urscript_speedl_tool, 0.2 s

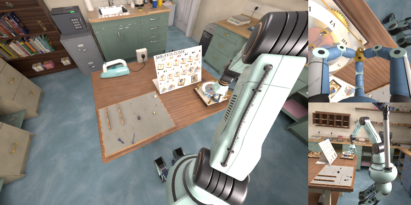R 418 588 451, 1 100 0, -77 0 -63, 19, tips 0 -18 131, 15 8 131, -16 8 132. Base. Head -24 55. Camera 679, 0 82 57, 100 0 0

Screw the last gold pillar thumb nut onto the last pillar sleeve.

speedl(in_tool([0.003, -0.003, -0.009, 0.00, 0.00, 0.00]), a=5)
rq_move(247)
set_thumb([0.000, 0.000, 0.000])
set_index([0.000, 0.000, 0.000])
set_middle([0.000, 0.000, 0.000])
set_base([0.000, 0.000, 0.00])
set_head([0.00, 0.00])
